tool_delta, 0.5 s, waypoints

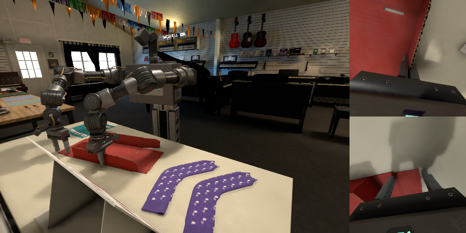R -624 435 797, 3 100 -2, -94 4 35, 72. L -351 437 677, 0 100 0, -35 0 -94, 3. Base. Camera 1254, -1 30 95, 100 2 0

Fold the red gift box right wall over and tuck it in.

R501500506500500500497 L500500503500500500502 B500500500
